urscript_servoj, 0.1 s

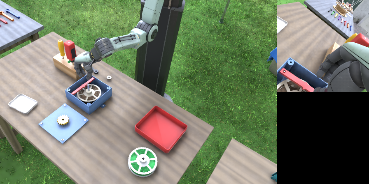R joints 23 9 101 -39 -106 79, 448 -293 131, 0 0 -100, -41 -91 0, 23, tips 19 35 149, 31 77 150, 8 78 150, -13 48 80. Torso joints 783. Camera 1288 113 1021, -67 -10 -74, -22 97 7
servoj([0.4070, 0.1553, 1.7570, -0.6787, -1.8438, 1.3703])
rq_move(204)
set_thumb([0.019, 0.035, 0.149])
set_index([0.031, 0.077, 0.150])
set_middle([0.008, 0.078, 0.150])
set_ring([-0.013, 0.048, 0.080])
set_torso([0.783])

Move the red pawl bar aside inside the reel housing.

servoj([0.4120, 0.1204, 1.7191, -0.6666, -1.7878, 1.4169])
set_thumb([0.020, 0.036, 0.149])
set_index([0.031, 0.077, 0.149])
set_middle([0.008, 0.077, 0.150])
